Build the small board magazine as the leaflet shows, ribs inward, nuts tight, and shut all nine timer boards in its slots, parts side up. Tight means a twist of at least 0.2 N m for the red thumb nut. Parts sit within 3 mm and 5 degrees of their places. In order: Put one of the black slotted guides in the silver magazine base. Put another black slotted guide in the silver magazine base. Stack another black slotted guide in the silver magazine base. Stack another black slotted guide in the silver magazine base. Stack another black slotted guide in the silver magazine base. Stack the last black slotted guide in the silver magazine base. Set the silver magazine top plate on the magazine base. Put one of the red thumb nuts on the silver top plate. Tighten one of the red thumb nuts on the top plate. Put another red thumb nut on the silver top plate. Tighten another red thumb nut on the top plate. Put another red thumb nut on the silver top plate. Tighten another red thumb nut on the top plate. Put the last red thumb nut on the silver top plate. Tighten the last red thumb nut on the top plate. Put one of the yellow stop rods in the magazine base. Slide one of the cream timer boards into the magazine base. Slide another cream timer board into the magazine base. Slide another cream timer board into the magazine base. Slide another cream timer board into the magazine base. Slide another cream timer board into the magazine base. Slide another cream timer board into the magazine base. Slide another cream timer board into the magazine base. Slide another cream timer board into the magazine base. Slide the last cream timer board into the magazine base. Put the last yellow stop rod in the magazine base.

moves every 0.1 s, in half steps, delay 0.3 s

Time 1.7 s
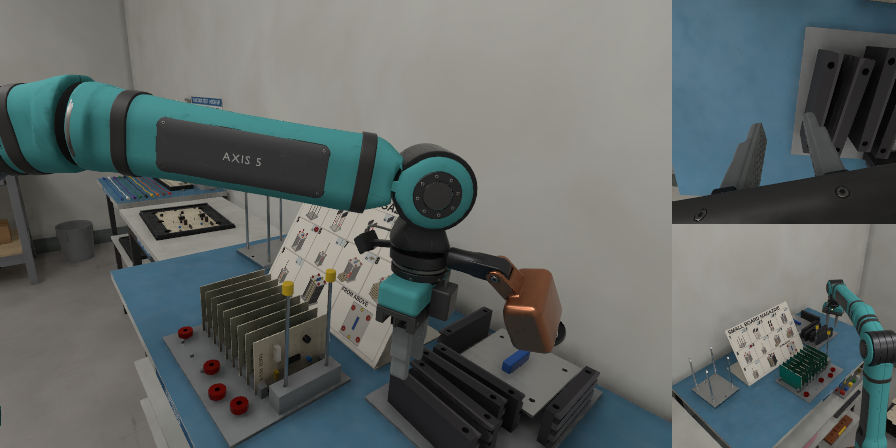C519 R531588354500600500565500576036

hold
hold
hold
hold
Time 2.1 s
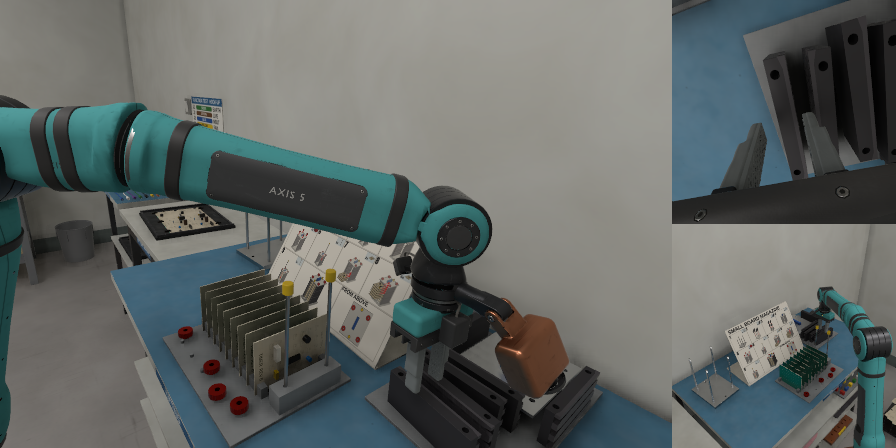C519 R537599360500600500582500557036

hold
hold
R496494501
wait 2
R496496499
hold
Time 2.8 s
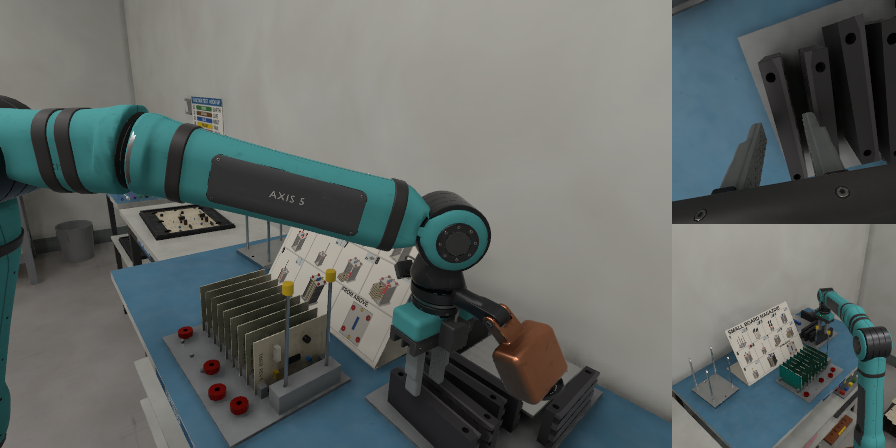C519 R537599360500600500582500557036

hold
R498496498498500500494
R503498492493500497500
R510500482489500492500
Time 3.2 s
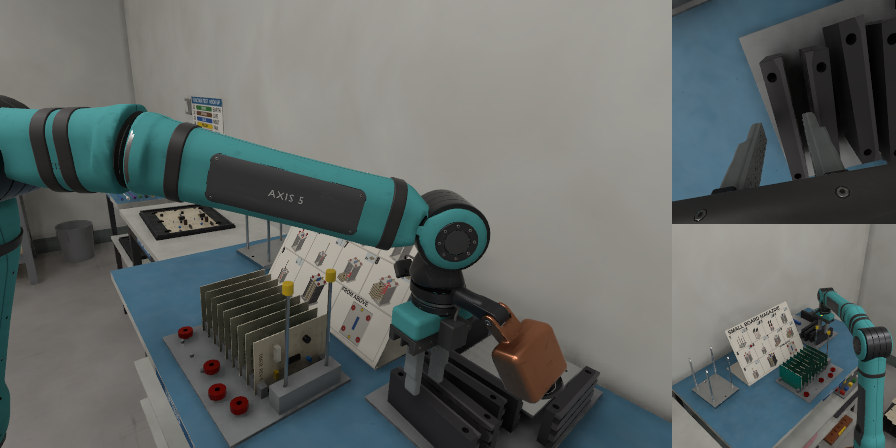C519 R537599360500600500582500557036

R518502471482500486500
R523504464477500483500
R518516471480500487500
R512526482486500490500
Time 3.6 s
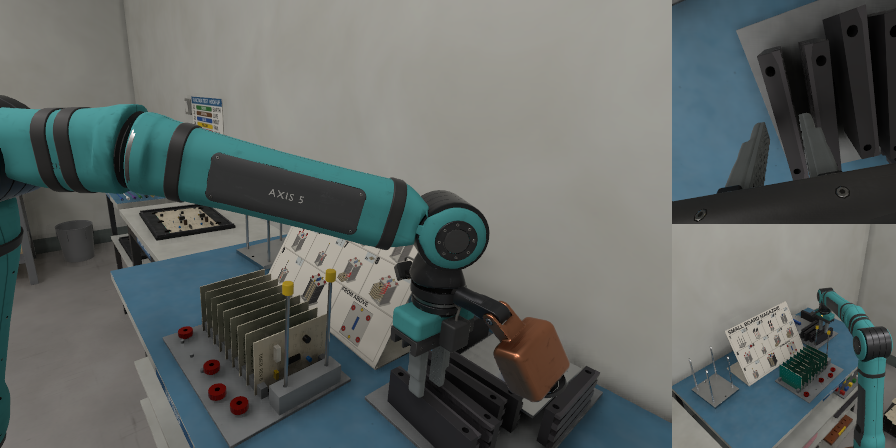C519 R539599357504600495582500557030

R505532491
R499528496
R498518498
hold
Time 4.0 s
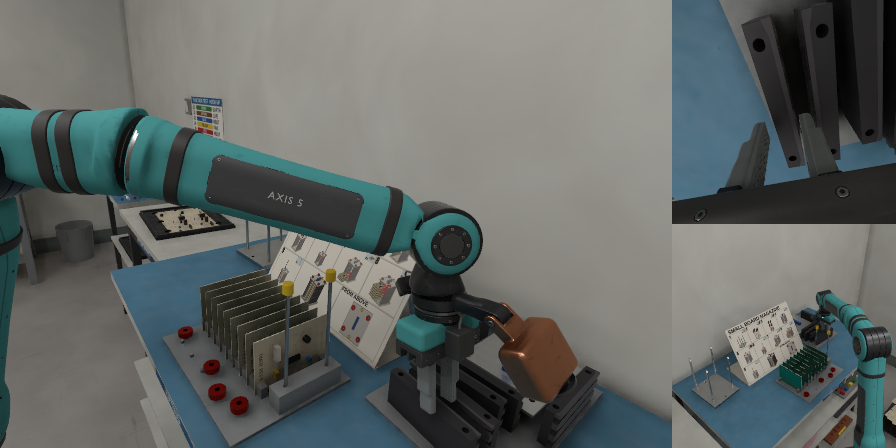C519 R542603354510599486582500557030

hold
hold
R498498500500500500480
hold
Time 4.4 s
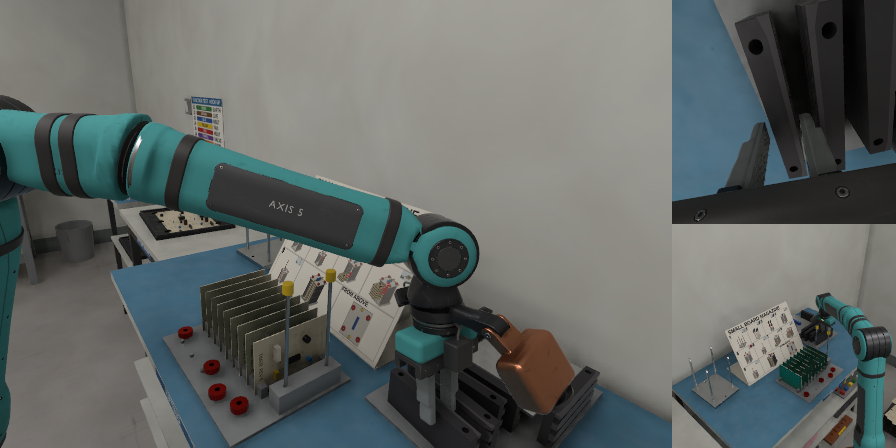C519 R542606353510598486582500557030

hold
hold
R496496501
hold
hold
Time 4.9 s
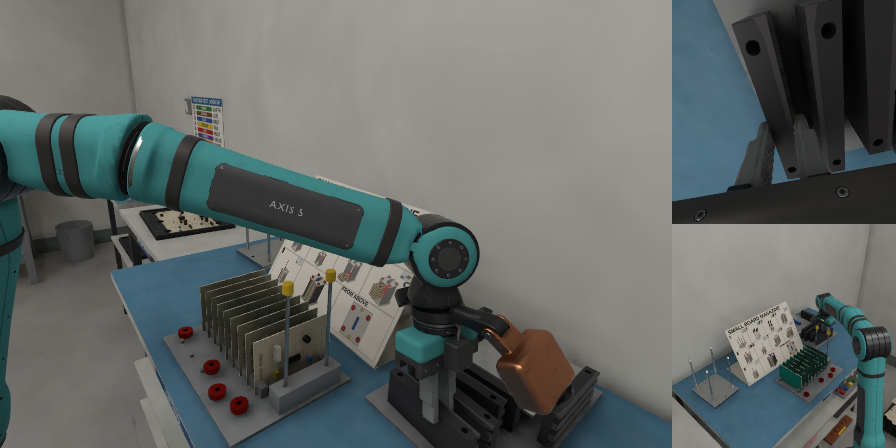C519 R542606354510598486582500557019

hold
R498484500
R498466500
R498434500
R496410503
R488400514500494500500
R478406531500490502500
